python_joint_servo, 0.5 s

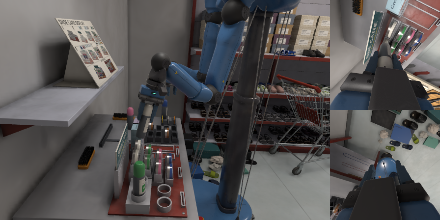R joints 52 -2 101 1 -99 0, 295 -484 927, 1 0 -100, -79 -62 -1, 59. L joints 32 7 119 1 -111 -109, 437 432 1085, 23 12 -97, -95 -19 -25, 39. Torso joints 836. Base. Camera 380 1239 1421, -2 -94 -35, -100 0 5
right.servo_j([0.903, -0.038, 1.768, 0.011, -1.728, 0.005])
right.gripper.move(0.059)
left.servo_j([0.553, 0.121, 2.077, 0.015, -1.933, -1.907])
left.gripper.move(0.039)
torso.move(0.836)
base.move(0.000, 0.000, 0.000)

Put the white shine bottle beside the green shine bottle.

left.servo_j([0.742, 0.375, 1.554, -0.002, -1.873, -2.301])
left.gripper.move(0.033)
